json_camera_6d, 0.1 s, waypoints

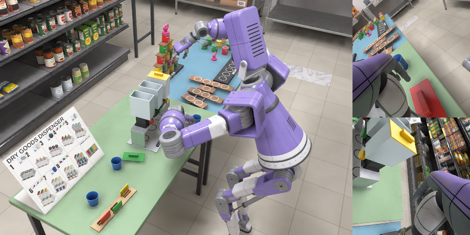R 12 -345 1912, -20 50 84, -88 28 -38, 38, tips 15 10 125, 15 83 126, 6 44 74, -10 40 66. L 61 77 1776, -3 78 63, -52 53 -67, 50, tips 15 -2 124, 15 -91 125, 7 -44 74, -10 -40 66. Base. Camera 1248, 3 -78 -63
{"right": {"position": [0.012, -0.345, 1.912], "rotation": [0.421, 0.821, -0.386, -0.884, 0.276, -0.377], "gripper": 0.038, "thumb": [0.015, 0.010, 0.125], "index": [0.015, 0.083, 0.126], "middle": [0.006, 0.044, 0.074], "ring": [-0.010, 0.040, 0.066]}, "left": {"position": [0.061, 0.077, 1.776], "rotation": [0.856, 0.344, -0.387, -0.517, 0.529, -0.673], "gripper": 0.050, "thumb": [0.015, -0.002, 0.124], "index": [0.015, -0.091, 0.125], "middle": [0.007, -0.044, 0.074], "ring": [-0.010, -0.040, 0.066]}, "base": [0.000, 0.000, 0.000]}

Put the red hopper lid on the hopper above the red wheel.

{"right": {"position": [0.013, -0.345, 1.912], "rotation": [0.428, 0.817, -0.387, -0.881, 0.281, -0.381], "gripper": 0.039, "thumb": [0.015, 0.010, 0.125], "index": [0.015, 0.083, 0.126], "middle": [0.006, 0.044, 0.074], "ring": [-0.010, 0.040, 0.065]}, "left": {"position": [0.061, 0.082, 1.780], "rotation": [0.850, 0.353, -0.392, -0.526, 0.523, -0.670], "gripper": 0.049, "thumb": [0.014, -0.003, 0.124], "index": [0.014, -0.091, 0.125], "middle": [0.007, -0.044, 0.074], "ring": [-0.010, -0.040, 0.066]}, "base": [-0.001, 0.000, 0.000]}
